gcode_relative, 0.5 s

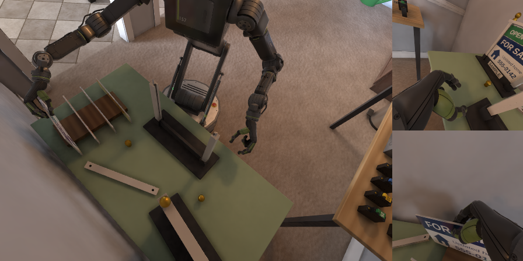R 687 -386 182, 37 66 -65, 92 -38 14, 4, tips 15 35 125, 21 54 126, 4 53 125, -12 51 122, -28 53 109. L 456 392 117, 67 -47 -57, -48 -86 14, 47, tips 15 -16 124, 24 -78 126, 6 -78 125, -10 -40 66, -21 -39 59. Base. Camera 867 275 961, -43 -9 -90, -38 92 10

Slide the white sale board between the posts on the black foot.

T1 G91 G1 X1.0 Y-0.3 Z9.2 A0.0 B0.0 C0.0 S0.5
T1 M100 (thumb) 5.1 38.2 -18.2
T1 M100 (index) -1.6 -14.6 -8.1
T1 M100 (middle) 0.6 -9.1 -5.1
T1 M100 (ring) 0.7 -7.3 -2.4
T1 M100 (little) -0.2 -1.5 0.0
T2 G91 G1 X0.3 Y-0.1 Z-0.1
